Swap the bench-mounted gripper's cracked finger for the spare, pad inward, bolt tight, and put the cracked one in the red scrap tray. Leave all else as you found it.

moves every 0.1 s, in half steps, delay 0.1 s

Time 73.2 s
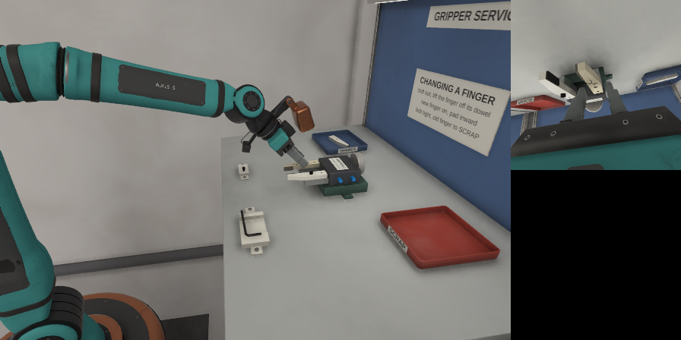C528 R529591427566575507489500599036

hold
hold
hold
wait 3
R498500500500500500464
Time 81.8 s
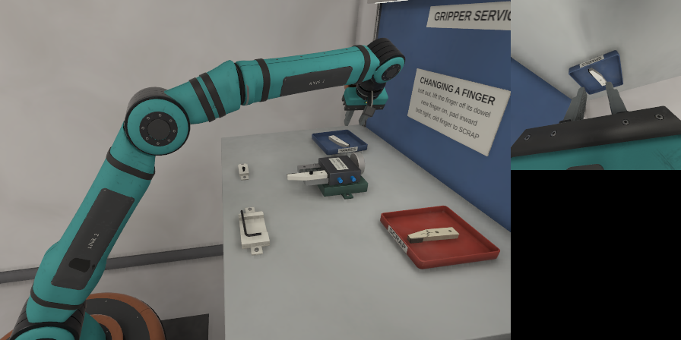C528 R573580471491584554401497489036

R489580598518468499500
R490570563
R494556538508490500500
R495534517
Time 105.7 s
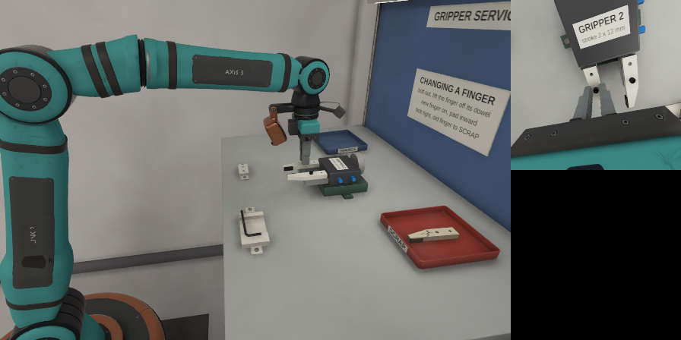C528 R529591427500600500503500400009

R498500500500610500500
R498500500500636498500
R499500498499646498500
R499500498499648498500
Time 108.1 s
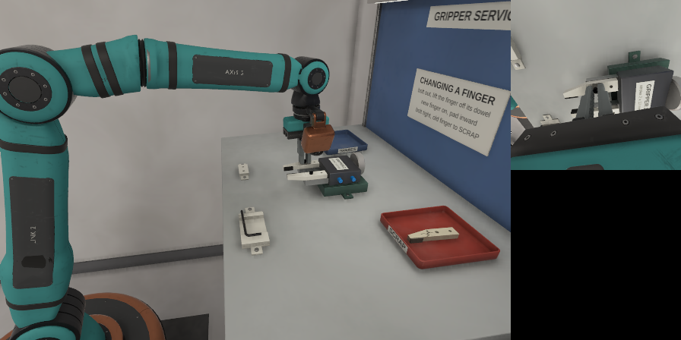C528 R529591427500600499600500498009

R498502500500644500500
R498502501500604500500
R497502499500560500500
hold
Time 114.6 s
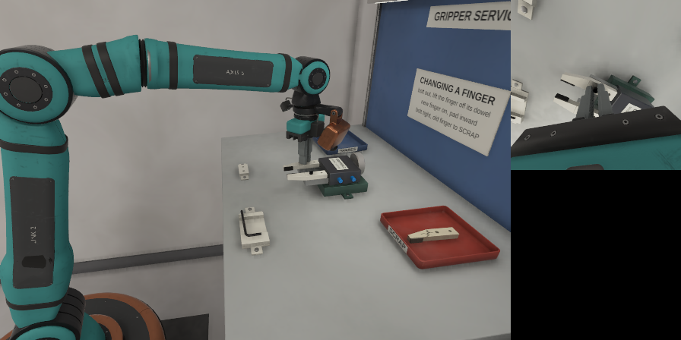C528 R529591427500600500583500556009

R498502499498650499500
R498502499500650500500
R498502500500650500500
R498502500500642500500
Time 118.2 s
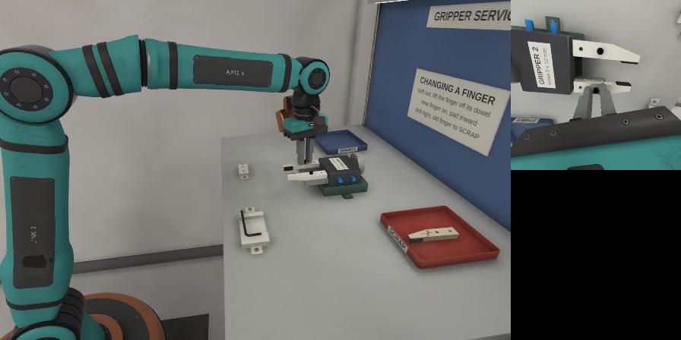C528 R529591427500600499420499440015

R499502499500350500500
R497500500500358500500
R498500501500396500500
R498500500500440500500
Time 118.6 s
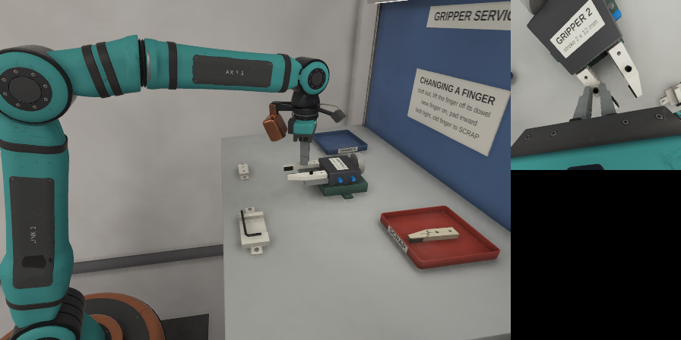C528 R529591427500600500489500401015

hold
hold
hold
hold
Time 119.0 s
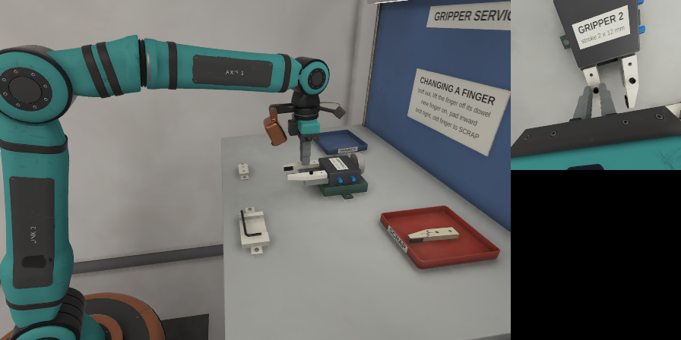C528 R529591427500600500506500400015

hold
R498500500500516500485
R498500500500536500500
R498500500500576500500
R498500500500610500500
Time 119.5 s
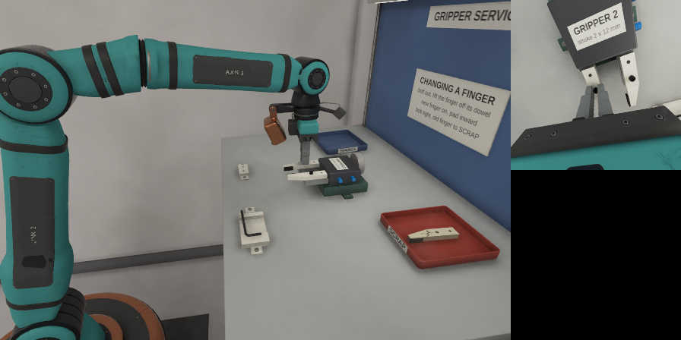C528 R529591427500600500490500401009

R498500500500636500500
R498500499500646500500
R497500499500650500500
R497500500500650500500
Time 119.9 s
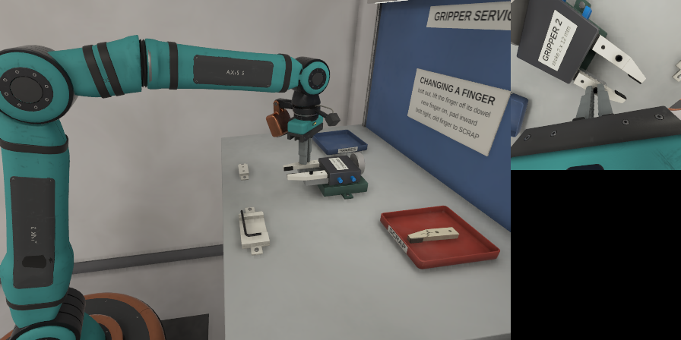C528 R529591427499600500423499436009

R497500500500650500500
R498500499500650500500
R498500499501650498500
R498500500500650498500
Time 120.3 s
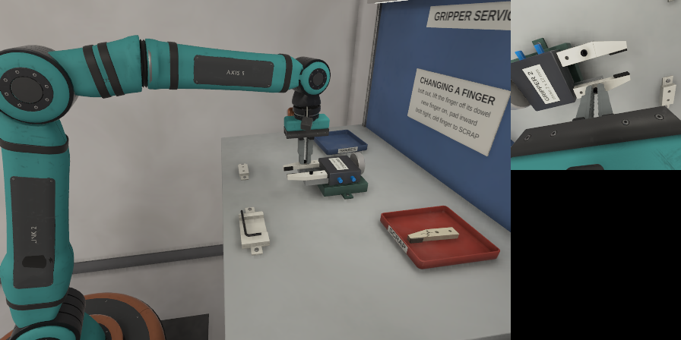C528 R529591427499600500401499514009

R498500500498650498500
R498502501497650499500
R497502499498650501500
R497502500500650500500
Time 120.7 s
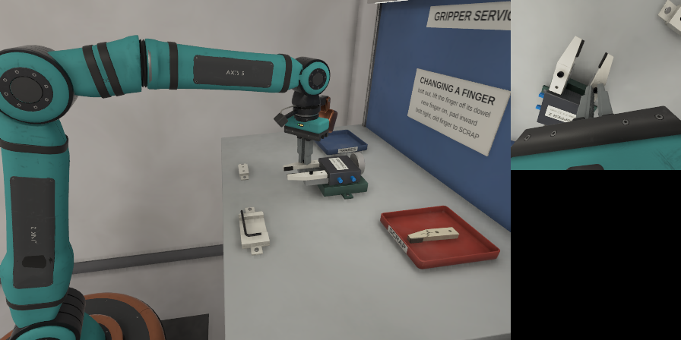C528 R529591427499600500444500583009

R498502499500650500500
R498502499498650499500
R498502500498650500500
R498502500498650500500
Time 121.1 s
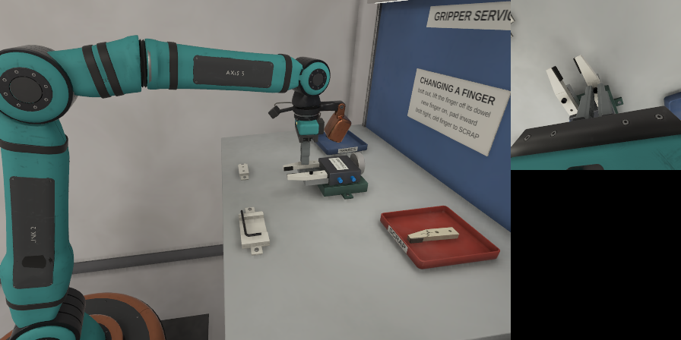C528 R529591427499600500523500597009

R498502500498650500500
R497502499498650501500
R497502500498650501500
R498502499497650500500
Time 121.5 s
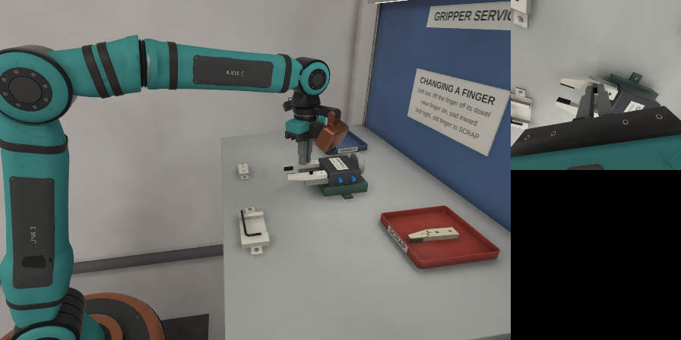C528 R529591427500600500588500548009

R498502499497652501500
R498502499498652499500
R498502500500650500500
R498502500500642500500
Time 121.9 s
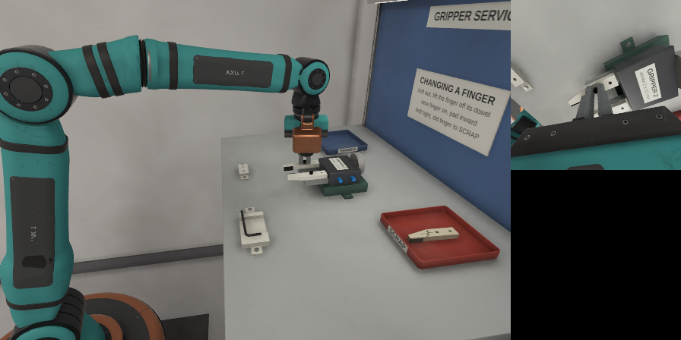C528 R529591427500600500594500467009

R497502499500604500500
hold
hold
R497502500500506500500
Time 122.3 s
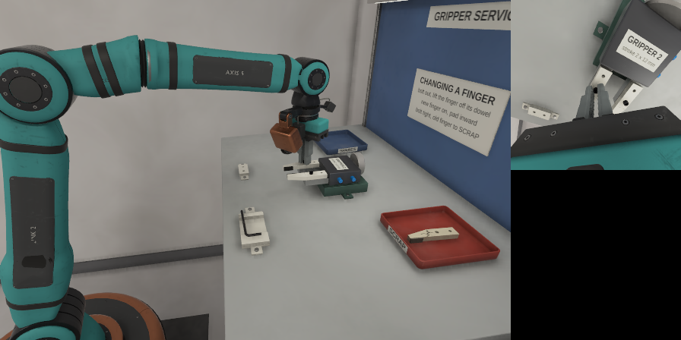C528 R529591427500600500570500429009

hold
hold
hold
R497502500500484500510
R497500500500464500506
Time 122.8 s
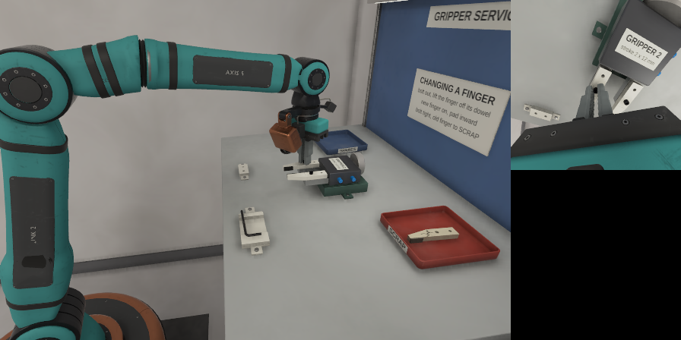C528 R529591427500600500570500428009

R497500500500424500500
R499500499500390500500
R499500498500364500500
R497500499500354500500
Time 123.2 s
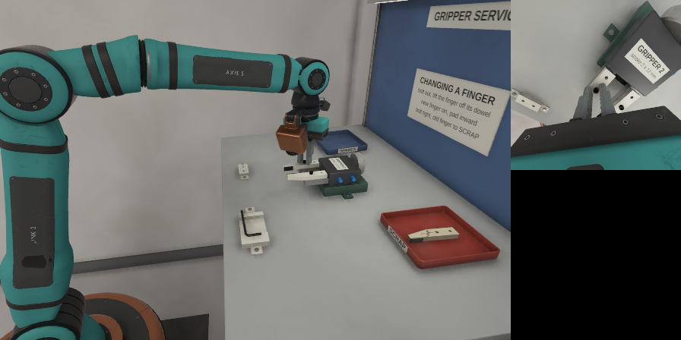C528 R529591427500600500593500463015

R498500501500350500500
R498500500500350500500
R498500500502350500500
R498500499502350501500
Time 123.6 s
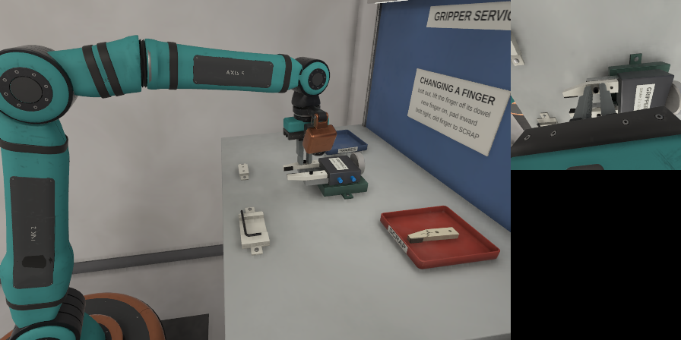C528 R529591427499600500590501543015

R498500499501350498500
R497500500501350499500
R497500499502350499500
R498498501500350500500
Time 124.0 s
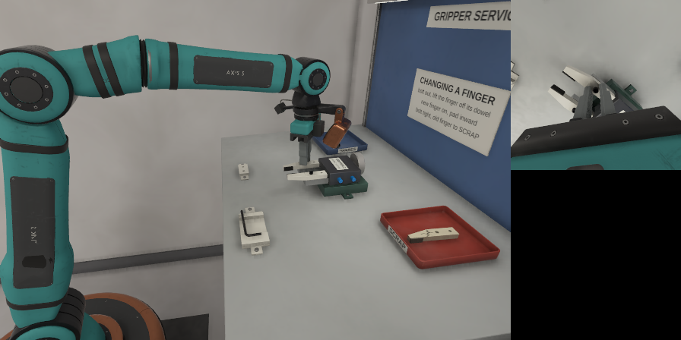C528 R529591427500600500529500596015

R498500500500350500500
R498500500500350500500
R498500500502350500500
R498500499502350501500
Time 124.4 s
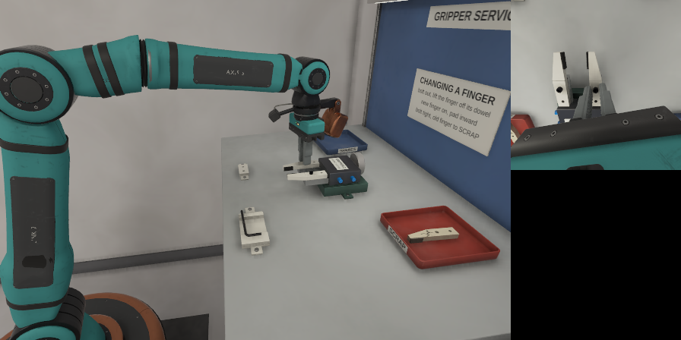C528 R529591427500600499448500586015

R498500499503350500500
R497500500502350499500
R497500499502350499500
R498498501500350500500
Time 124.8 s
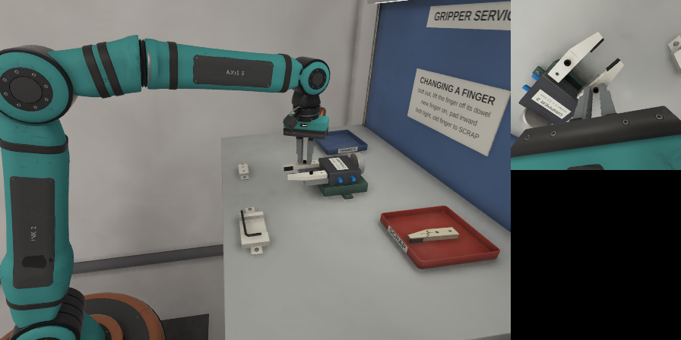C528 R529591427500600500402500519015

R498500500500348500500
R498500500500348500500
R498500499500350500500
R498500499500350500500
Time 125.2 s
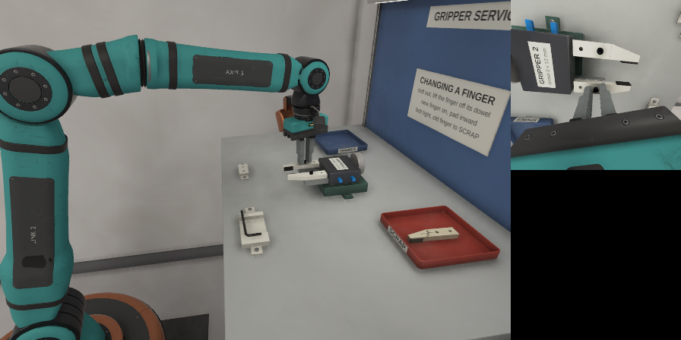C528 R529591427500600500420500440015

R499500499500350500500
R497500500500358500500
R498500501500396500500
hold
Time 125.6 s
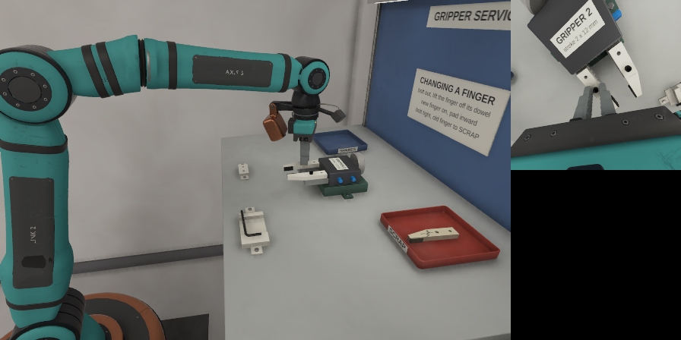C528 R529591427500600500489500401015

R498500500500478500500
hold
hold
hold
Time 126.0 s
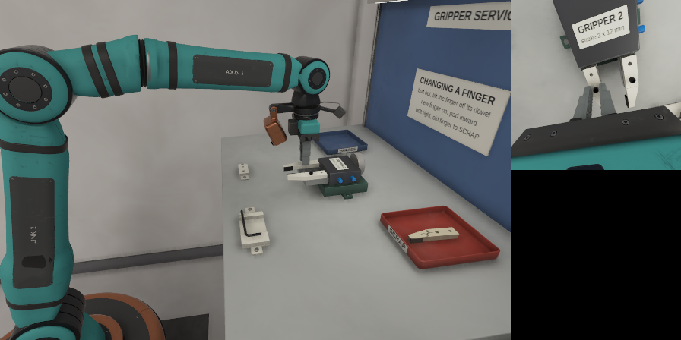C528 R529591427500600500505500400015

R498500500498514500485
R498500500498534500500
R498500500498574500500
R498500500500610498500
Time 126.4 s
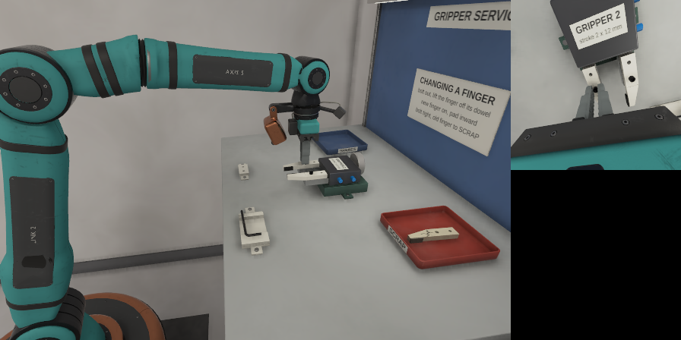C528 R529591427500600500496500400009

R500500500500636498500
R499500498499646498500
R499500498500648500500
R499500498502650499500
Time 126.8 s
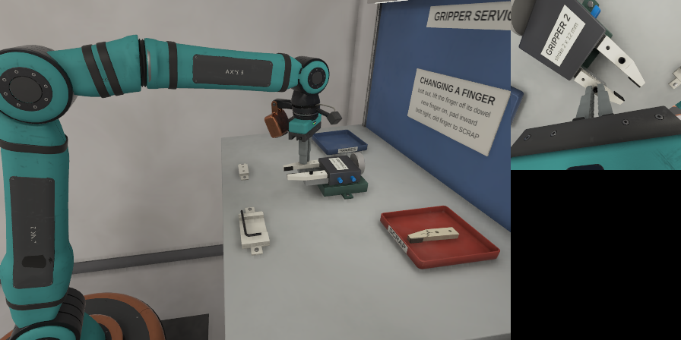C528 R529591427500600499430499428009

R498500499501650498500
R498500499501650498500
R498500499499650498500
R498500498498650498500
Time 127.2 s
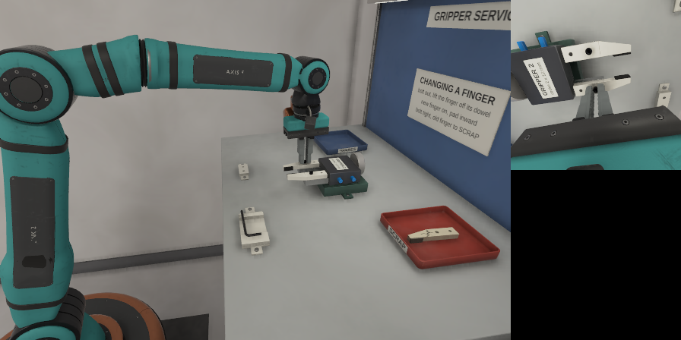C528 R529591427500600500400500503009

R498500498500650498500
R497500499500650500500
R497502499500650500500
R499502499500650500500
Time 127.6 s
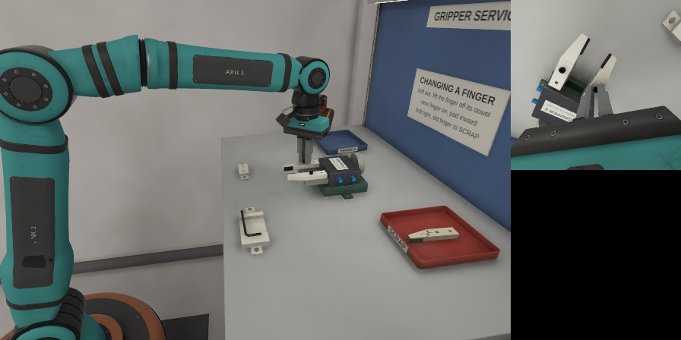C528 R529591427500600500435500576009

R498502499498650499500
R498502499498650499500
R498502500498650500500
R498502500498650500500
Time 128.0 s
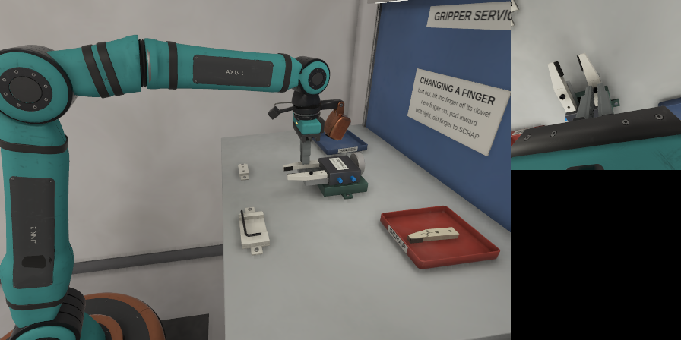C528 R529591427500600500513500599009

R498502499500652500500
R497502499500652500500
R497502500500650500500
R497502500500650500500
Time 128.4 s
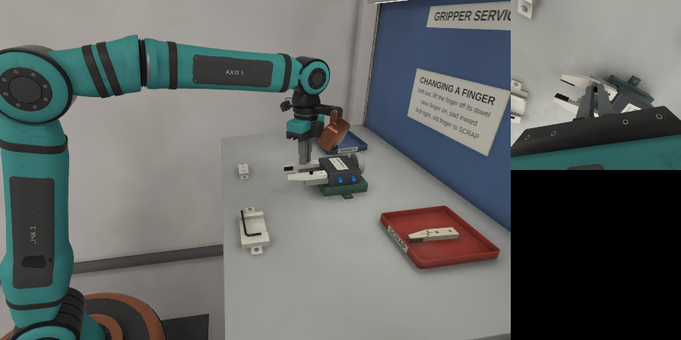C528 R529591427500600500582500557009

R497502501498650499500
R498502499498650499500
R498502500500650500500
R498502500500642500500
